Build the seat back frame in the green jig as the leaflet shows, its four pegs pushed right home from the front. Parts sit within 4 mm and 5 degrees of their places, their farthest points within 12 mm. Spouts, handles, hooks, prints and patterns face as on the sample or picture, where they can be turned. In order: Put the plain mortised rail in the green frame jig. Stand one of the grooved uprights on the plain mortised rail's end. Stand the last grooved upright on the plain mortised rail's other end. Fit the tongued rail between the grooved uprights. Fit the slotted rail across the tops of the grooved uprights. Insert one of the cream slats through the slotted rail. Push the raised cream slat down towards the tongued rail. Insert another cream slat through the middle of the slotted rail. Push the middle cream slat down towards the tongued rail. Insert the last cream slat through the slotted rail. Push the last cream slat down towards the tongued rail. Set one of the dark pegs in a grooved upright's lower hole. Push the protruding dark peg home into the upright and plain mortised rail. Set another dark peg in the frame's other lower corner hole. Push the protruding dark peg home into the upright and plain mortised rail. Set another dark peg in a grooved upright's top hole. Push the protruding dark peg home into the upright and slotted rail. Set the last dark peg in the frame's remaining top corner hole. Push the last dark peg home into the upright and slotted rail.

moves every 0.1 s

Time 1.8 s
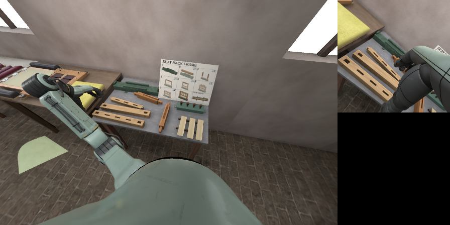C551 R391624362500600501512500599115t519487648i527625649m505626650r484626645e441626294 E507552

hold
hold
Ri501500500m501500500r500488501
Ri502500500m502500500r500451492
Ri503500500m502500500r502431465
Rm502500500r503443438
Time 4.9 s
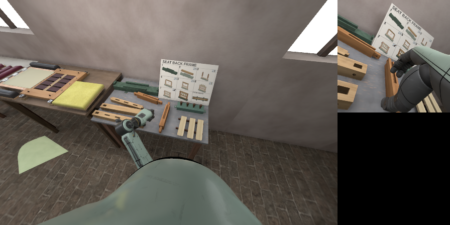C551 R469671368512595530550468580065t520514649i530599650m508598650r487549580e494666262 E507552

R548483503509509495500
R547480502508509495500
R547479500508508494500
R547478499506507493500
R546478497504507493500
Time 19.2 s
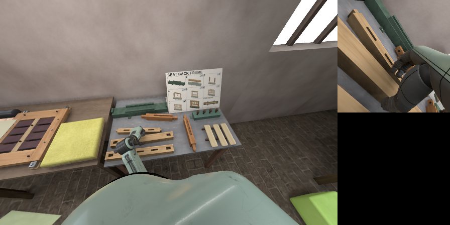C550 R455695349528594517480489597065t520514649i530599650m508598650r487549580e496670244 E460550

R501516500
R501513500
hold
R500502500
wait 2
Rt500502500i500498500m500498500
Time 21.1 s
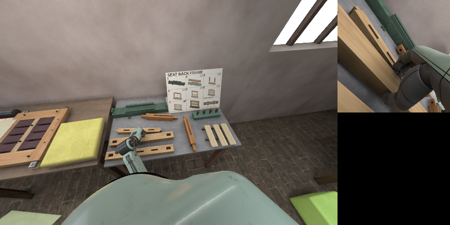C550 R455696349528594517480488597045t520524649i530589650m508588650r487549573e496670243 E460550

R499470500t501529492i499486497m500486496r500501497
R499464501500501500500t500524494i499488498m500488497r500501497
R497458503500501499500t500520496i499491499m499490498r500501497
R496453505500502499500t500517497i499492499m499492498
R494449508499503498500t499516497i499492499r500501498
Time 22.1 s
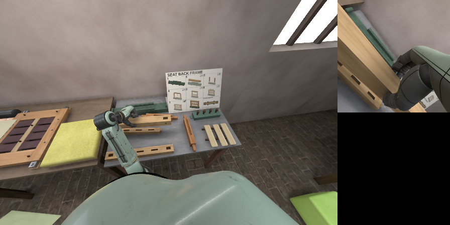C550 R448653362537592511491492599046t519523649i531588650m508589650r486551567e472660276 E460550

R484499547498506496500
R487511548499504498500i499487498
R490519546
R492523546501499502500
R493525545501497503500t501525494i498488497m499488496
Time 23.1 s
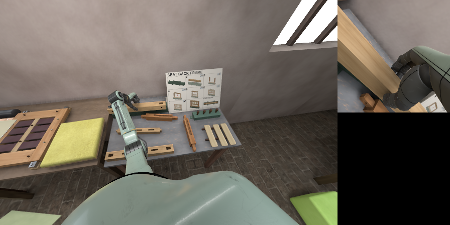C550 R439672412535593509488495599046t520523649i531589650m508589650r486551567e465641303 E460550

R499513533501495504500
R499510527501496503500t501525495
R499508518502497503500
R499506511502498502500
R500503505
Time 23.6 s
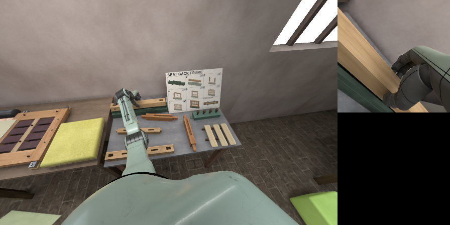C550 R438678425530595511483494598046t520523649i531588650m508589650r486551567e466634311 E460550

R500499501501499501500t501524495i499489498m499489497
Rt501523495i499490498
hold
R500499499
R500503500501500500500m500489497
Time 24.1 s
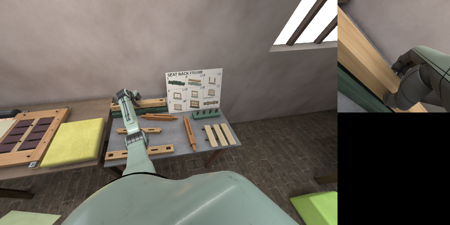C550 R438679425529595512482493598046t520523649i531589650m508589650r486551567e466634311 E460550

R500506501502499500500
R500507501
R500505500
R500505500
R500505499
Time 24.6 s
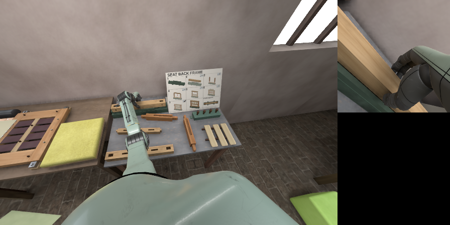C550 R438683426529595514481491598046t520523649i531589650m508589650r486551567e467635311 E460550

R500505499
R499505499
R499505499
R500504499
hold
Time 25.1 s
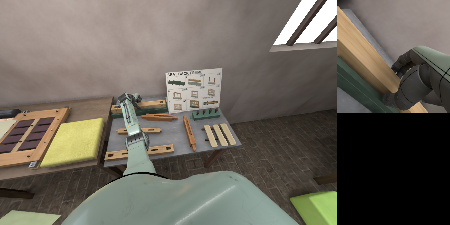C550 R438686426529595514481491598046t519523649i531589650m508589650r486551567e467635310 E460550

hold
R500502500t500512498i499495499m500494498
Rt500499500i500499500m500499500
Ri500501500m500501500
Rt500499500
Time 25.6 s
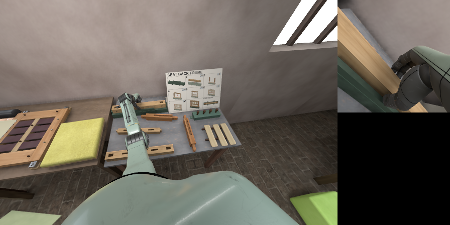C550 R438686426529595514481492598049t519522649i531590650m508590650r486551567e467634311 E460550

Rt501499500i500501500m500501500
Rt501499500i500501500
Rt501494500i500505500m500505500r500500501
Rt501492500i500506500m500506500r500498506
Rt501492500i500504500r501497508
Rm500501500r501498508
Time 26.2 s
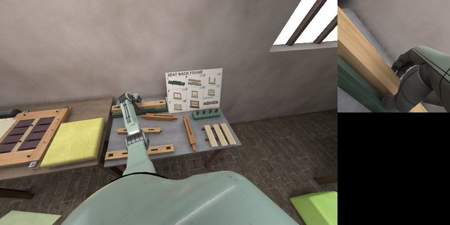C550 R438687426529595514481491598062t520515649i531596650m508596650r486549573e467635311 E460550

Rt500501500r500499506
Rr500500504
R500497500
R499493500
R499487500
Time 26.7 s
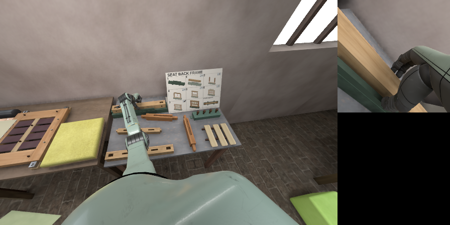C550 R438685426529595514481491598061t520515649i531596650m508596650r487548579e467635311 E460550

R498483499
R497481499
R497480500
R498479500
R498479500
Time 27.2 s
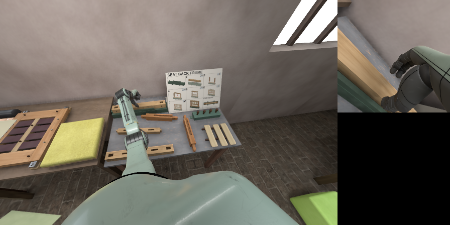C550 R437675426529595514481491598061t520515649i531596650m508596650r487549579e466634311 E460550

R498481500
R498484500
R499489499
R499495499
hold
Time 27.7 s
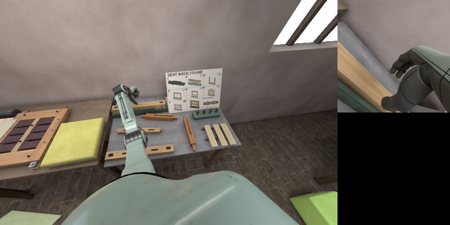C550 R436668426529595514481491598061t520515649i531596650m508596650r487549579e465632312 E460550

hold
hold
R502498500501503500500t500504500i500496500m500496500
R505497498501506500500t500503500i500499500m500498499
R512497494501508501500t500504500i500498500m500497499r500500498
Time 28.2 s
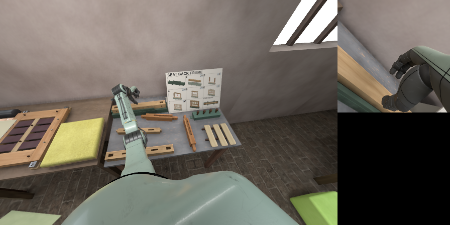C550 R437667425529595513487490599056t520518649i531594650m508594650r487549579e465632312 E460550

R521499490500510501500t500502500i500498500r500500501
R532501485500513501500r500500501
R540503481501515501500t500503500i500498500m500498500r500500498
R545506477501516501500t499500500m500500501r500500501
R546506476500517500500t499500500r500500501
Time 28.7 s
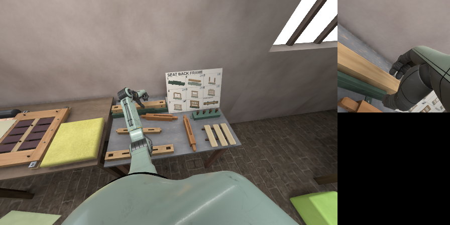C550 R457669415529595507513488598052t520521649i531592650m508592650r487548579e471642305 E460550

R547507476500517500500
R547508476500517500500
R547508475499517500500
R546508475499517499500
R547509475499518499500
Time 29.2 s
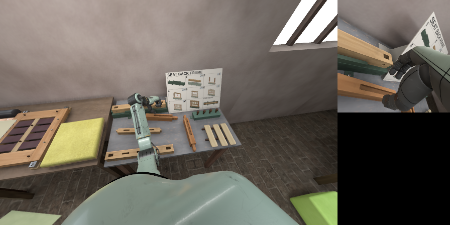C550 R483673401529596498544488589052t519520649i531592650m508593650r487549580e480651297 E460550

R547509476499518499500
R547509477499518499500
R547510476499519498500
R546510477499519498500
R545510478499519498500
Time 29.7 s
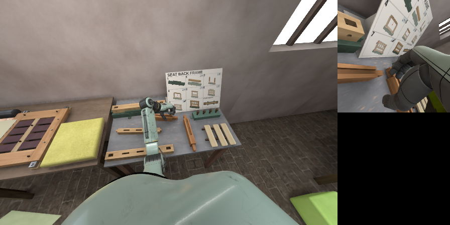C550 R508678388528595488572488569052t519520649i531592650m508593650r487549580e488655292 E460550

R545510478499519498500
R545512478499518498500
R545512480499518497500
R544512481499518497500
R541513482500517498500
